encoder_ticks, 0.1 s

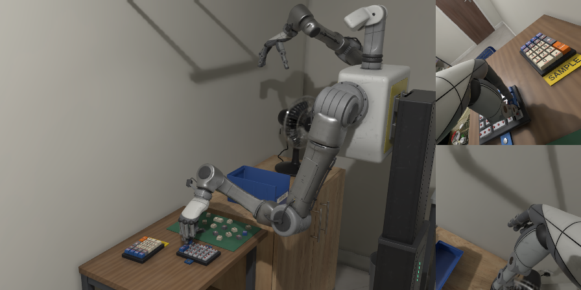R joints 76 77 -35 135 83 -101 76, 535 -257 1382, 0 0 -100, 100 -6 0, 104, tips 9 -10 133, 25 112 135, 7 113 135, -11 113 131. L joints 11 8 -10 92 -28 -107 96, 520 370 845, 0 0 -100, 3 -100 0, 4, tips 16 -36 134, 17 -64 136, 7 -48 74, -11 -44 66. Torso joints 860. Base. Camera -365 1536 1647, 52 -80 -30, -83 -55 1
2911,2920,1654,3579,2994,896,2908,104,9,-10,133,25,112,135,7,113,135,-11,113,131,2173,2134,1936,3089,1728,827,3139,4,16,-36,134,17,-64,136,7,-48,74,-11,-44,66,860,0,0,2048

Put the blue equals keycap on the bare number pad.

2911,2919,1653,3578,2993,895,2907,104,9,-10,133,25,112,135,7,113,135,-11,113,131,2173,2134,1936,3085,1729,831,3141,0,16,-38,134,17,-62,136,7,-48,73,-11,-44,65,860,0,0,2048
